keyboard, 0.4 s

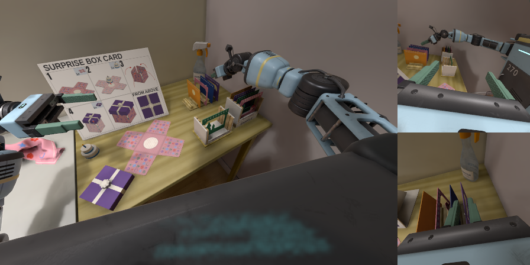R 91 358 721, -42 60 68, 85 0 53, 20. L -292 219 261, 96 7 25, 26 -6 -96, 110. Base. Camera 516, 0 76 65, 100 0 0

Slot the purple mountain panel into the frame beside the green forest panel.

R> a7 f13 w12
